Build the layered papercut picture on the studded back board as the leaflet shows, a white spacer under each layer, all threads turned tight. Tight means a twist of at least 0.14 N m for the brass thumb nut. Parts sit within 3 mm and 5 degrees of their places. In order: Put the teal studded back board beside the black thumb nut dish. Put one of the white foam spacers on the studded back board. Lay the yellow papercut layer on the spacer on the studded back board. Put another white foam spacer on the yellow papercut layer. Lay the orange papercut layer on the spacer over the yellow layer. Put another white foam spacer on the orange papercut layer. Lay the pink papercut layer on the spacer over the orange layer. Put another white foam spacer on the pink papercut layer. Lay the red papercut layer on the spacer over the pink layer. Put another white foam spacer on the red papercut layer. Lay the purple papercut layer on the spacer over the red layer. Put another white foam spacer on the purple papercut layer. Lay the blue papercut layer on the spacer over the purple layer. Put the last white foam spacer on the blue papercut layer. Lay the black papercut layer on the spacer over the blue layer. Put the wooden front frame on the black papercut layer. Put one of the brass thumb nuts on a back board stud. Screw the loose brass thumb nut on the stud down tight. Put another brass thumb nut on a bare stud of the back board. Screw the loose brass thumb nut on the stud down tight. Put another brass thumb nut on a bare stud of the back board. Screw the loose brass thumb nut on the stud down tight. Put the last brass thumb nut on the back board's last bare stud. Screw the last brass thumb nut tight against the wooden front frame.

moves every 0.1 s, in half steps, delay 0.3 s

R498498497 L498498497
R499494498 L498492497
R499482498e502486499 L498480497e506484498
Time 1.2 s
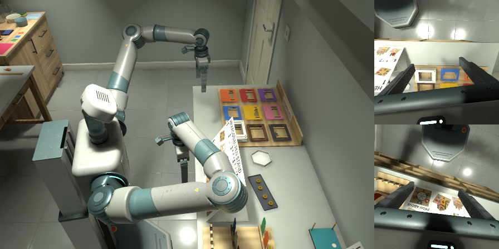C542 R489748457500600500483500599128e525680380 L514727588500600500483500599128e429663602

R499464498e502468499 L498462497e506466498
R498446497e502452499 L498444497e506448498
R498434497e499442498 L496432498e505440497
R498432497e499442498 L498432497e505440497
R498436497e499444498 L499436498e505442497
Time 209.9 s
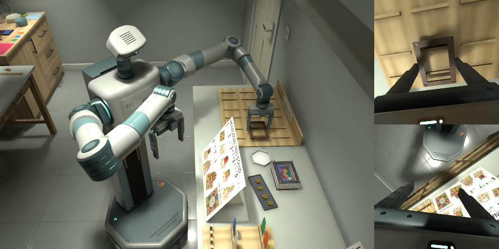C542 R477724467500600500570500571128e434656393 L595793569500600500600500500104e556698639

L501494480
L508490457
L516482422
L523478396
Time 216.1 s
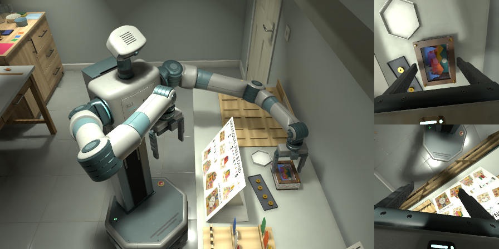C542 R477724467500600500570500571128e434656393 L616790488500600500600500502114e579724565

hold
hold
hold
hold
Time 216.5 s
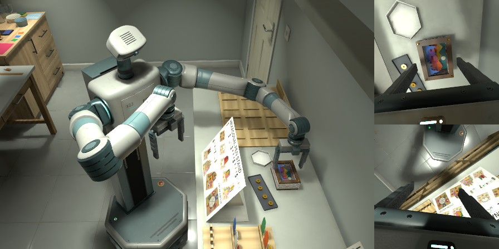C542 R477724467500600500570500571128e434656393 L616782488501600500600499502114e580720566

Le502488496
Le507470496
Le509456499
Le509450496
Le508450497
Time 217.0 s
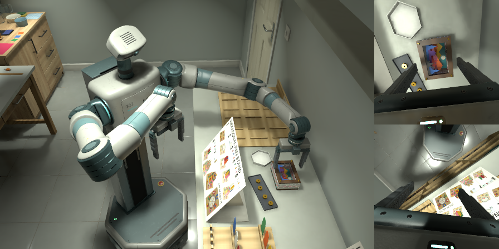C542 R477724467500600500570500571128e434656393 L616782488500600500600500502114e580718566

Le507450496
Le506452494
Le505450489
Le504450488
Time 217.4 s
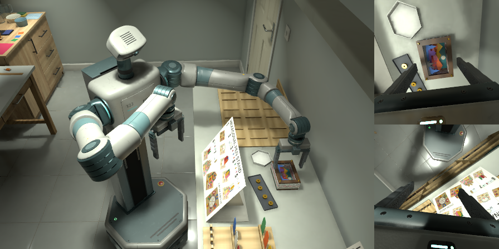C542 R477724467500600500570500571128e434656393 L616782488501600500600499502114e582710566

Le503450486
Le502450484
Re501504497 Le501450483
Le500458481
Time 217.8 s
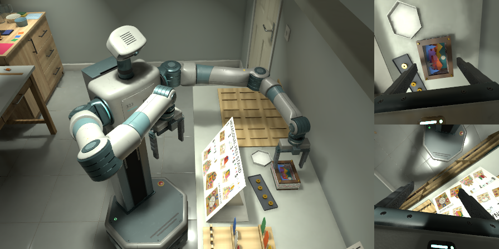C542 R477724467500600500570500571128e434656393 L616782488500600500600500502114e582701566

hold
hold
hold
hold
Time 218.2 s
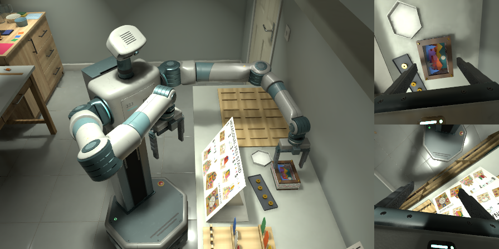C542 R477724467500600500570500571128e434656393 L616782488500600500600500502114e582694564

L488498500500482500460
L477498498500458500460
L459500496500426500460e501496497
L448500494500402500460e499488498
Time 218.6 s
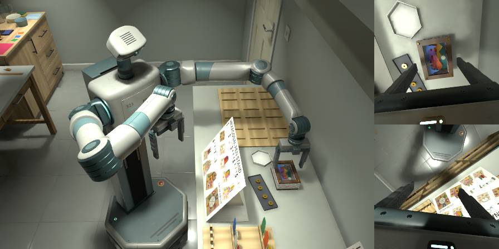C542 R477724467500600500570500571128e434656393 L616782488500600500600500502113e582693564

L440500492500386500472
L437500491500378500500
L437500491498376501500
L437502491498374501500e500494493
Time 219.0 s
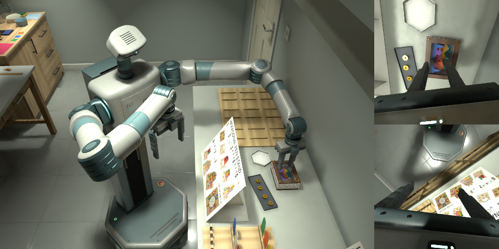C542 R477724467500600500570500571128e434656393 L610782487501600500590500543031e582692565

L440502492498374501500e500494493
L442502492499374503500e500492486
L445504493499372503500e500496486
L450508492499370503500e500498488
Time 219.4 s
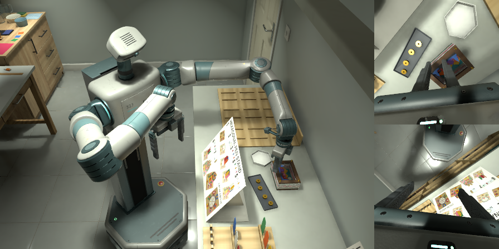C542 R477724467500600500571500571128e434656393 L600783486501600500540500592031e582690566

L447524492500376500500
L438550493500386500500
L441568493500416500500
L458570494500450500500
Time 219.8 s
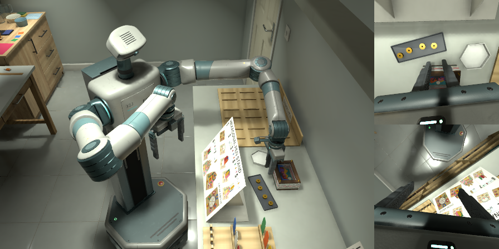C542 R477724467500600500570500571128e434656393 L591784484500600500468500595031e582689564

L479552497
L490530499
hold
L498500501
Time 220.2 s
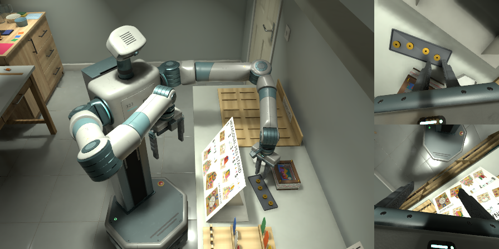C542 R477724466500600500570500571128e434656393 L583795483500600500429500571031e582695561

hold
hold
hold
L497498499
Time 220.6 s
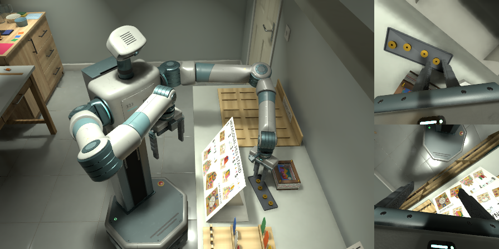C542 R477724467500600500570500571128e434656393 L582797483500600500429500570031e582696561

L495506496
L492516496e499506484
L492522496
L493522497
L497516499
